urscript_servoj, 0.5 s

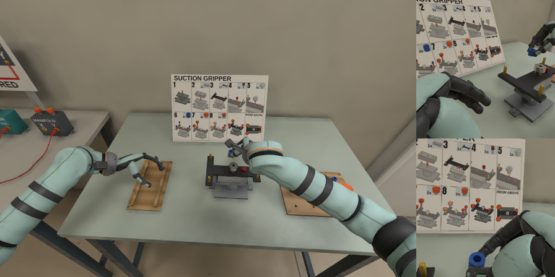R joints 45 32 -46 107 41 -88 130, 534 -48 163, 27 54 -80, 89 -45 0, 5, tips 13 27 104, 13 54 106, 6 37 59. L joints 17 47 -14 103 110 -68 33, 439 187 151, -26 -72 -65, -94 34 0, 55, tips 12 -6 105, 18 -73 106, 3 -73 106. Torso joints 340. Base. Camera 98 6 627, 73 4 -68, 6 -100 0
servoj([0.7768, 0.5600, -0.8100, 1.8631, 0.7105, -1.5322, 2.2647]) # right
rq_move(239) # right
set_thumb([0.013, 0.027, 0.104]) # right
set_index([0.013, 0.054, 0.106]) # right
set_middle([0.006, 0.037, 0.059]) # right
servoj([0.3035, 0.8272, -0.2503, 1.7920, 1.9250, -1.1820, 0.5730]) # left
rq_move(81) # left
set_thumb([0.012, -0.006, 0.105]) # left
set_index([0.018, -0.073, 0.106]) # left
set_middle([0.003, -0.073, 0.106]) # left
set_torso([0.340])
set_base([0.000, 0.000, 0.0000])

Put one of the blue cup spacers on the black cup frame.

servoj([0.8881, 0.4192, -0.8905, 1.6193, 0.6702, -1.3287, 2.1212]) # right
rq_move(255) # right
set_thumb([0.013, 0.030, 0.104]) # right
set_index([0.013, 0.051, 0.105]) # right
set_middle([0.005, 0.037, 0.059]) # right
servoj([0.3022, 0.8267, -0.2506, 1.7943, 1.9231, -1.1808, 0.5736]) # left
set_thumb([0.012, -0.005, 0.105]) # left
